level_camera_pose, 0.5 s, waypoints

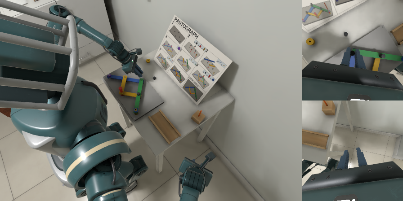R 161 813 161, 26 87 43, 86 -1 -51, 24. L -91 845 665, 50 86 -8, -17 1 -98, 15. Base. Camera 928, -3 87 50, 100 4 0
R540703290526587543586499449024 L477711416550586492483501402015 B500500500

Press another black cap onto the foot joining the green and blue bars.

L479713412550586492483501402005
